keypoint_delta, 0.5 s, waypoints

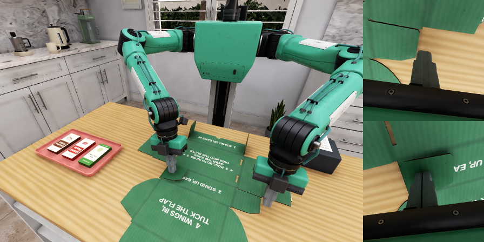R -33 451 410, 10 97 -21, 89 -18 -42, 0. L 236 435 279, -7 99 -13, 90 0 -44, 0. Base. Camera 471, 0 53 85, 100 0 0

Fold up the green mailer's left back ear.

R500503500497500503506498499 L505524496502501500502501500 B500500500
